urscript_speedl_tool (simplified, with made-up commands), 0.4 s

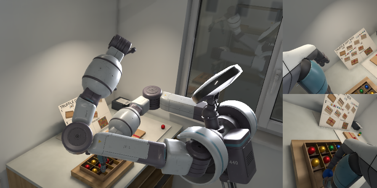R -136 999 1180, 5 100 -1, -20 2 98, 13, tips 22 34 154, 23 80 155, 9 55 83. L -149 536 1265, 0 100 0, 77 0 -63, 119, tips 21 14 152, 30 -130 154, 6 -130 154. Base. Camera 1971, 3 42 91, 100 -7 0

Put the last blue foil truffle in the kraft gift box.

right: speedl(in_tool([0.011, 0.009, 0.057, 0.01, 0.04, 0.00]), a=5)
right: rq_move(255)
right: set_thumb([0.000, 0.000, 0.000])
right: set_index([0.000, 0.000, 0.000])
right: set_middle([0.000, 0.000, 0.000])
left: speedl(in_tool([0.000, 0.000, 0.000, 0.00, 0.00, 0.00]), a=5)
left: rq_move(0)
left: set_thumb([0.000, 0.000, 0.000])
left: set_index([0.000, 0.000, 0.000])
left: set_middle([0.000, 0.000, 0.000])
set_base([0.000, 0.000, 0.000])
